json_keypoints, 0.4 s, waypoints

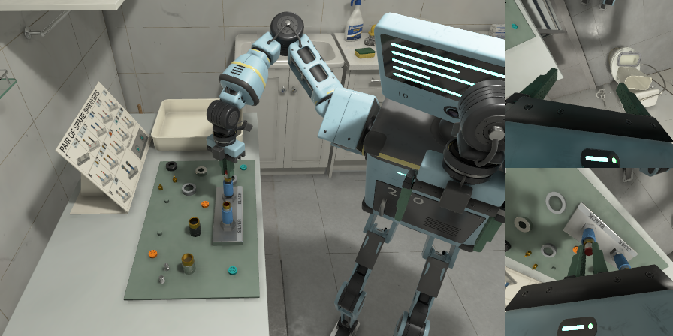R 204 -557 145, -1 1 -100, 9 100 1, 14. L 431 23 450, 0 0 -100, 0 100 0, 110. Base. Camera 931 -19 912, -65 -40 -64, -52 85 0
{"right": {"points": [205.1, -558.0, 264.8, 203.0, -573.6, 144.6, 206.0, -539.9, 145.0]}, "left": {"points": [431.0, 23.1, 570.2, 431.1, 88.1, 450.2, 431.0, -41.9, 450.2]}, "base": [0.0, 0.0, 0.000]}

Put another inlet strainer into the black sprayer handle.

{"right": {"points": [205.2, -558.2, 257.4, 203.2, -572.2, 137.2, 205.9, -541.5, 137.5]}, "left": {"points": [431.0, 22.6, 570.0, 431.1, 87.7, 450.0, 431.1, -42.3, 450.0]}}
